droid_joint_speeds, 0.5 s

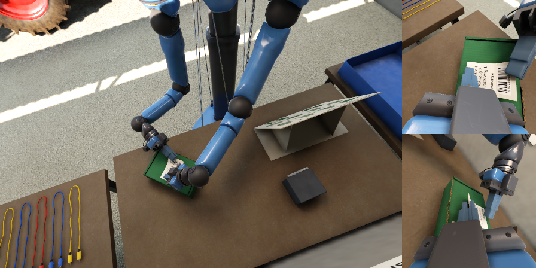R joints 29 -2 111 70 -87 -121, 505 -213 917, 60 74 -30, 63 -20 75, 4. L joints -28 47 49 44 -81 -89, 597 -228 906, -11 -71 -69, -92 34 -21, 0. Torso joints 617. Base. Camera 780 25 1717, -44 -13 -89, -7 99 -11

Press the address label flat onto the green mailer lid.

[0.00, 0.00, 0.01, 0.00, 0.00, 0.00, 1.00, -0.01, -0.11, 0.24, -0.01, -0.09, 0.09, 1.00, 0.000, 0.000, 0.000, 0.000]
